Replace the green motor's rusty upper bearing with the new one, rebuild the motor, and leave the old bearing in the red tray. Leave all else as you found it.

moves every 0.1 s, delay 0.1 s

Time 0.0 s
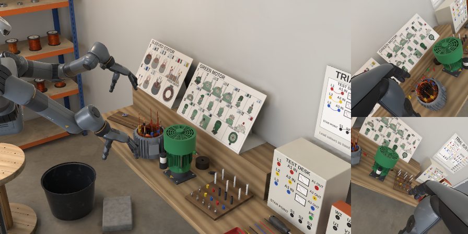C529 R443740607500600500595500530096t517487622i529606624m506607625r482607621e354641563 L434727732501600500405501469096t517513622i529394623m506393625r482393621e344724769

hold
B500500497
B501500488
B503500474
R500500498 B504500460
L502500497 B505500449
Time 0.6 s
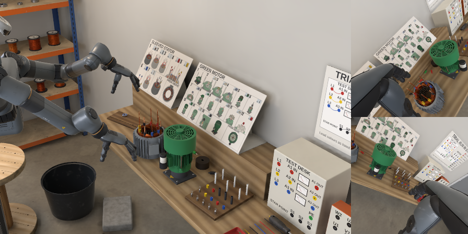C529 R440740599500600500597500524096t517487622i529606623m506607625r482607621e349641561 L439727724501600500403501475096t517513622i529394623m506393625r482393621e352724766

B505500440
R499500499 B506500432
B507499427
R499500500 B508499423
R500500499 L500500499 B508499421
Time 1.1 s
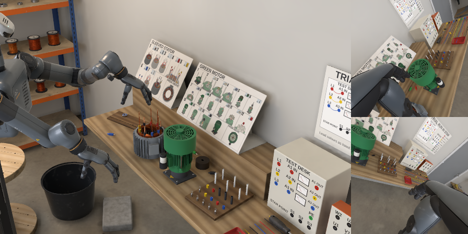C529 R424740566500600500600500499096t517487622i529606623m506607625r482607621e326641552 L455727687501600500400501500096t517513622i529394623m506393625r482393621e381724750

B507499423
B507499426
B507499430
B506500438
B505500448
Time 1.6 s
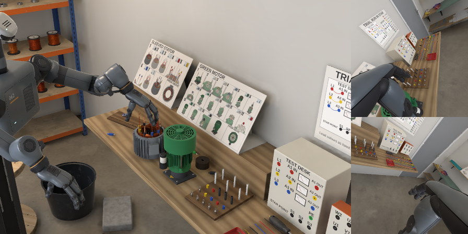C529 R398740537500600500596500472096t517487622i529606623m506607625r482607621e301641550 L461727645501600500404500526096t517513622i529394623m506393625r482393621e407724726

R501500502 L500500502 B504500458
B503500469
L500500502 B502500482
R501499502 L500500502 B502500494
L501500503 B509500500
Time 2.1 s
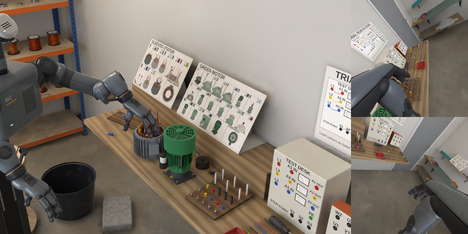C529 R388740528500600500593499463096t517487622i529606623m506607625r482607621e292641551 L460727630501600500407501536096t517513622i529394623m506393625r482393621e414724716

L501500502 B522500501
B537500500
B548500500
B557500500
B560500499
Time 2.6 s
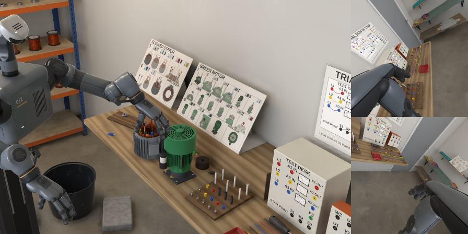C529 R407740521500600500593500463096t517487622i529606623m506607625r482607621e311642543 L479727623501600500407501536096t517513622i529394623m506393625r482393621e433724709

B561500499
B557500499
B550500499
B539500499
B526500499
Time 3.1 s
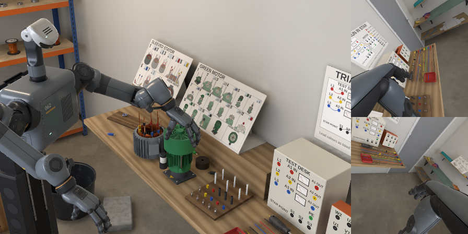C529 R434741511500600500593500463096t517487622i529606623m506607625r482607621e337641533 L506728612500600500407500536096t517513622i529394623m506393625r482393621e460724698

B513500500
B503500504
B500500512
B501500523
L502501501 B503500534
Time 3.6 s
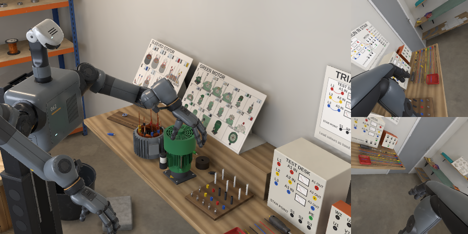C529 R439740512501600500594499465096t517487622i529606623m506607625r482607621e343641531 L508726616501600500406501533096t517513622i529394623m506393625r482393621e461724700

R505502500 B504500544
R504501501 B505500553
L500500502 B506500561
R499498502 B506500566
L499499502 B506500571
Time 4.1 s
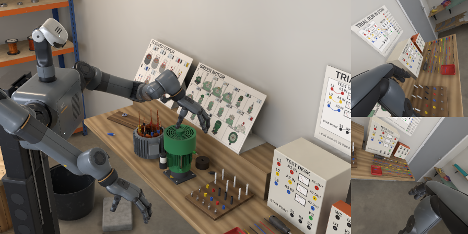C529 R466740530500600500599500485096t517487622i529606623m506607625r482607621e368642529 L514727646501600500401501514096t517513622i529394623m506393625r482393621e450724718

B507500577
B508500581
B508501583
B507501582
B507501581
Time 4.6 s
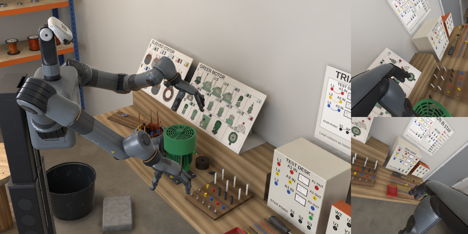C529 R498740565500600500599500514096t517487622i529606623m506607625r482607621e403642536 L509727690500600500401500485096t517513622i529394623m506393625r482393621e426724740

B507501579
B507501575
B507501570
B506500564
B505500556
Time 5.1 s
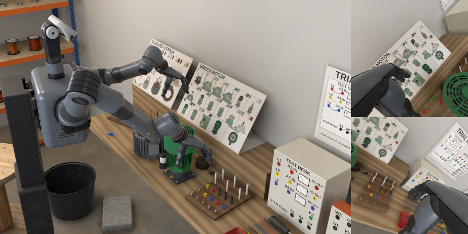C529 R516740605500600500591500540096t517487622i529606623m506607625r482607621e433642551 L493727728500600500409500458096t517513622i529394623m506393625r482393621e400724754

B504500547
B504500538
R499500498 L500499498 B503500529
L501500498 B502500519
B500500509
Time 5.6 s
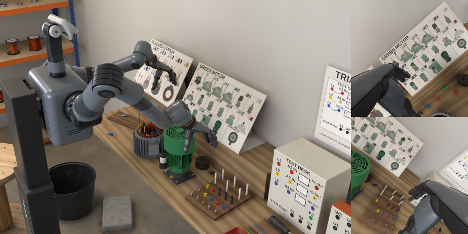C529 R520740625500600500585500552096t517487622i529606623m506607625r482607621e446642561 L482727744501600500415501447096t517513622i529394623m506393625r482393621e386724758

R500500498 L500500498
hold
hold
hold
L501500501
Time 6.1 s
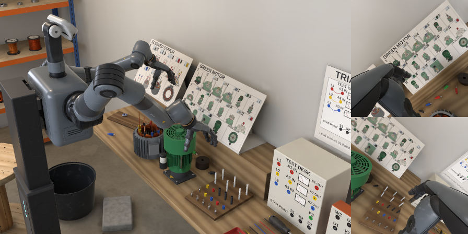C529 R520740625500600500585500553096t517487622i529606623m506607625r482607621e446641561 L481727744501600500416501446096t517513622i529394623m506393625r482393621e385724758

hold
hold
hold
hold
R500502500 L500499500
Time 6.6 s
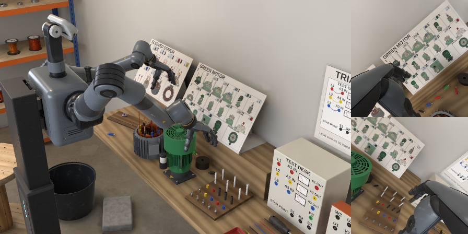C529 R520740625500600500585500553096t517487622i529606623m506607625r482607621e446642561 L481727744500600500416501446096t517513622i529394623m506393625r482393621e386724758

R500506500e500506500 Le503503500
R500510500e499510501 Le504506501
R500512500e499512502 Le506508501
R500514500e499514501 Le506508501
R500517500e500517501 Le507509501
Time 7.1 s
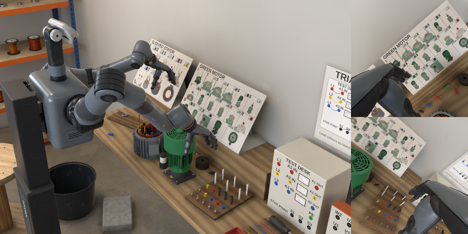C529 R520746625500600500585500553096t517487622i529606623m506607625r482607621e446647561 L481727744500600500416501446096t517513622i529394623m506393625r482393621e388727758

R500519500e500519501 Le508509501
R500520500e499520500 Le509510501
R500521500e499521500 L500499500e509510500
R500520500e500520500 Le509510500
R499519500e500519500 Le508509500
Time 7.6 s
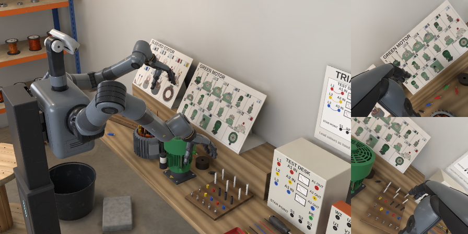C529 R520757625500600500585500553096t517487622i529606623m506607625r482607621e446658561 L481727744500600500416501446096t517513622i529394623m506393625r482393621e392733758

R499518500e500518500 L500500500e507508500
R500516500e500517501 Le507507500
R500514500e500515501 L500500500e506507500
R500511500e500511500 Le504505500
R500508500e500508500 Le503504500
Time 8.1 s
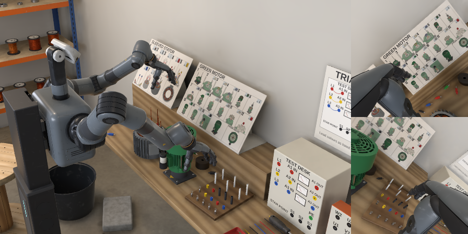C529 R520765625500600500585500553096t517487622i529606623m506607625r482607621e445666561 L481727744500600500416500446096t517513622i529394623m506393625r482393621e395736758

R500505500e500505500
hold
hold
hold
Lm500504500
L500501500m500524498r501516502
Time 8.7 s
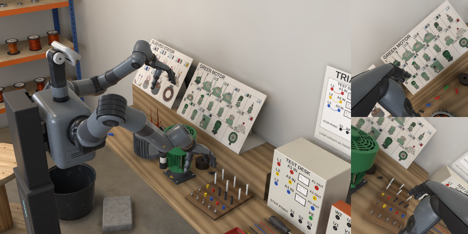C529 R520766625500600500585500553096t517487622i529606623m506607625r482607621e445668561 L481727744500600500416501446096t517513622i529394623m506394625r482393621e396737758

Lm500550481r504543493
Li500501500m500556457r505562466
Lm500536457r503549449
Lm500514473r501524458
Lm500503491
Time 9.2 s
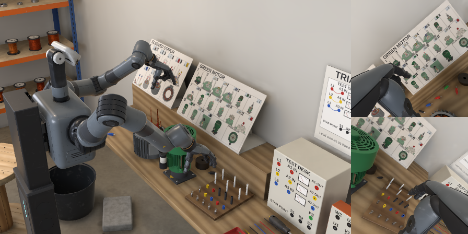C529 R520766625500600500585500553096t517487622i529606623m506607625r482607621e446668561 L481727744500600500416501446071t517513622i529395624m506455580r487460576e396737758

Lm500501494r500501493
R501500499 L500500499t500499500i499504501r500499495
R513494495500506500500e502503497 L505506486500504500500t500493502i499512502m500500497r500499496e498494503
R528486489500512500500e506511490 L512514469500510500500t500488502i499516499e497486506
R537483485500516500500e510521483 L516518460500513500500t500486501i499513496e503490501
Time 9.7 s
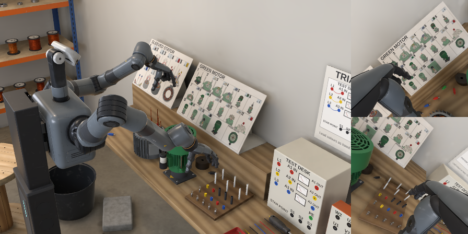C529 R526763623501600500589499545096t517487622i529606623m506607625r482607621e447670559 L484730738500600501412501452060t517508623i528406625m506456575r487460567e395734759

R539483483500517500500e513524484 L517519458500513500500i499511490e510501494
R539483483500516500500 L517519457500513500500t500494500i499511486e514508489
R539482484499516500500 L516519458499514500500i499509489e515507488
R538482485499516500500e518521497 L515519460499513500500t500499496i500503494
R537482484500516500500e516510506 L515518461499513500500t500494492i500501498
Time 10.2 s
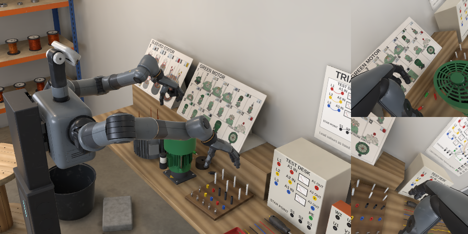C529 R547754615500600500599500516096t517487622i529606623m506607625r482607621e455682554 L493740715500600500403500475041t517497623i527423610m506456575r487460567e402736754

R526487489500512499500e511502509 L516518460500513500500t500488484
R511494496e505500505 L516518459500513499500t500490486
Re501500501 L515518459499513499500t500495500i500505499m500500499r500500499
L515518459499513500500t500505504i500501500m500501500
R499500501500500500500 L511513471500509500500t500501499i500501500m500500501
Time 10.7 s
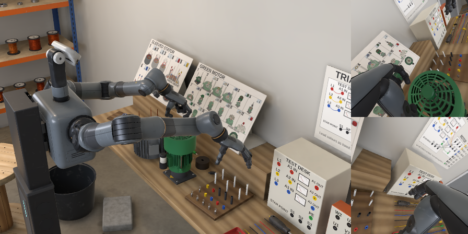C529 R554751612500600500600500506096t517487622i529606623m506607625r482607621e458683556 L501750693499600500400499500028t517486614i526426608m506456574r487460566e411738745

L505505488500504499500t501491494i500506498m500500498r500500498
Lt501482492i499513495m500500497r500500497
Lt500501497i500497500m500500501r500500501
Lt500505499i501492502m500500502
L499500500
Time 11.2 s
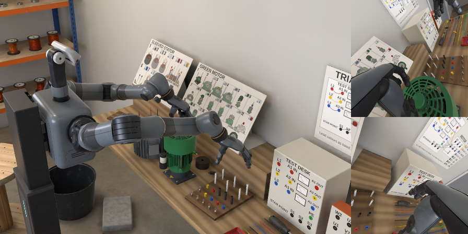C529 R553751612500600500600500506096t517487622i529606623m506607625r482607621e458682556 L503751690500600500400500503023t518481608i526427608m506456575r487460566e413739744

L500503500i500497501
L500512501
L500519502
L500520502
L500517502
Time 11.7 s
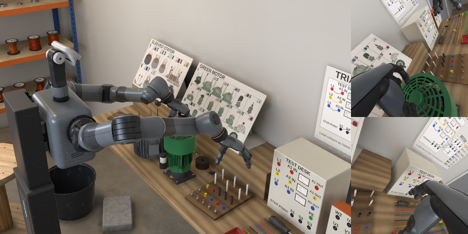C529 R554751612500600500600500506096t517487622i529606623m506607625r482607621e458682556 L503758691500600500400500503027t518483608i527424609m506456575r487460567e411742744

L500513501
L500511500
L499511499
L499509500
L500505500
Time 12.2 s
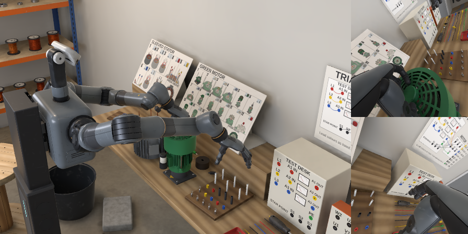C529 R554751612500600500600500506096t517487622i529606623m506607625r482607621e458682556 L503764691500600500400500503027t518483608i527424608m506456575r487460567e409745744

hold
Lt499500500
Li500499501
Lt499501500
L500504500
hold
L500505500
Lt500501501
hold
Li500498502
Lt500496500i500503501
Lt500495500i499504500
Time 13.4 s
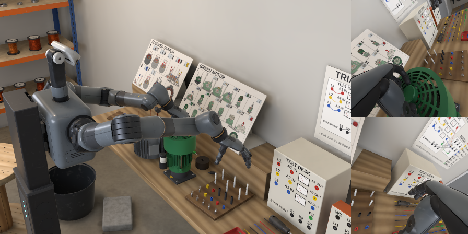C529 R553751612500600500600500506096t517487622i529606623m506607625r482607621e458682556 L503764691501600500400501503027t517484607i527425609m506456575r487460567e409745744

Li499505500
Lt500496500
Lt500501501i499504501
Li500504501
Li500504501
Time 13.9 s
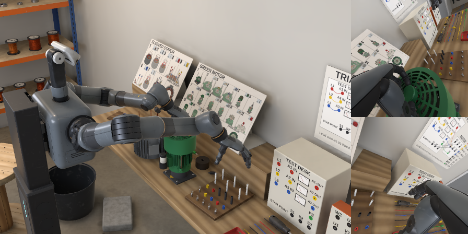C529 R553751612500600500600500506096t517487622i529606623m506607625r482607621e458682556 L503764691501600500400501503022t517481607i526429609m506456575r487460567e409745744

L499505501i500505500
Li500505500
Li500505500
Lt501498500i500501500
Lt501487497i499511495m500500498r500500498
Lt503477493i499519489m500500497r500500497
Lt503473491i498524486
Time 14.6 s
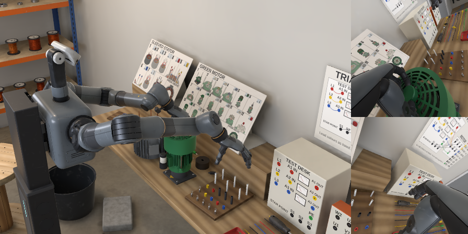C529 R553751612500600500600500506096t517487622i529606623m506607625r482607621e458682556 L503764691501600500400501503017t517478607i526433608m506456573r487460565e409745744

L500503501m500500497r500500497
L500500501t503473490i498526485m500500497r500500497
L500497501i498526484m500500497
L500495501m500500497r500500497
L500493501
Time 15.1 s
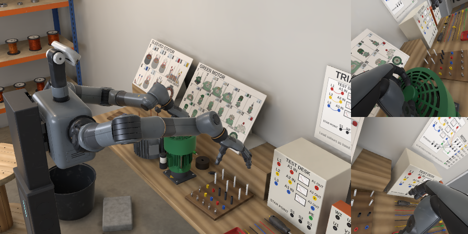C529 R554751612500600500600500506096t517487622i529606623m506607625r482607621e458682556 L503764691500600500400500503017t517478608i526434609m506456569r487460561e409745744

L500492501t504473488m500500497r500500497
L500490501
L500488501t504473487m500500497r500499498
L499490500
L499494500
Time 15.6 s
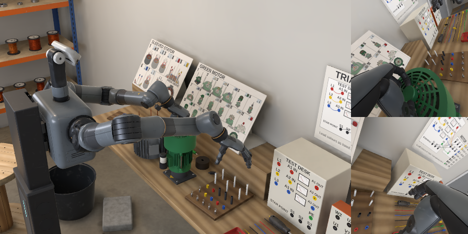C529 R553751612500600500600500506096t517487622i529606623m506607625r482607621e458682556 L503760691500600500400500503016t515477608i526433610m506456565r487459558e410743744

L500494500t505474488i498526482m500499498r500499499
hold
hold
L499491500
L499482500
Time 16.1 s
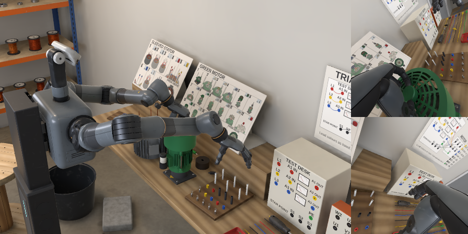C529 R554751612500600500600500506096t517487622i529606623m506607625r482607621e458682556 L503758691500600500400500503016t515477608i526433610m506455563r487458557e411742744

L500478500
L500479499
L500480500
L499479501
L495479506
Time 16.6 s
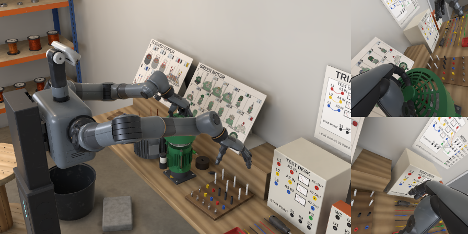C529 R554751612500600500600500506096t517487622i529606623m506607625r482607621e458682556 L503747691500600500400500503016t515477608i526433610m506455563r487458557e413737743

L489481513
L479487525500499500500e483498519
L470493536500498501500
L465496541500498501500
L464498543500498500500
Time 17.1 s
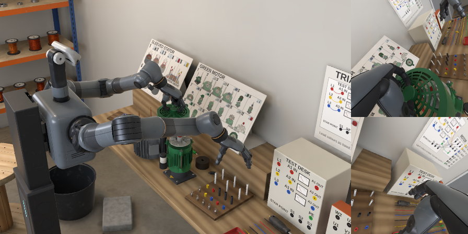C529 R554751612500600500600500506096t517487622i529606623m506607625r482607621e458683556 L491741705500600500400500501016t515477608i526433610m506455563r487458557e403738753

L465498542
L465497541500498501500
L465497541
L465497542500498501500
L465498542
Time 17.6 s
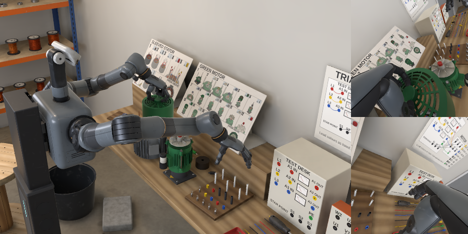C529 R554751612500600500600500506096t517487622i529606623m506607625r482607621e458683556 L474740725500600500400500498016t515477608i526433610m506455563r487458557e385741762

L465498542500498500500t507474488r500499500
L465498542
L465498542500498501500
L465499541
L466499541500498501500
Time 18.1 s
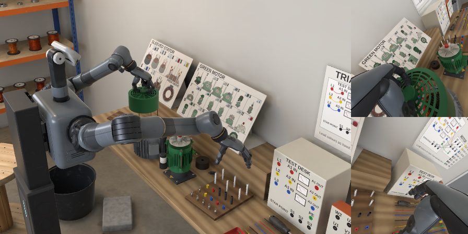C529 R554751612500600500600500506096t517487622i529606623m506607625r482607621e458683556 L454739749500600500400500495017t516477608i526433610m506455563r486457557e357743766

L465500542500498500500
L466502542500498500500
L467511540500498501500
L471521535500498501500
L480535524500498501500
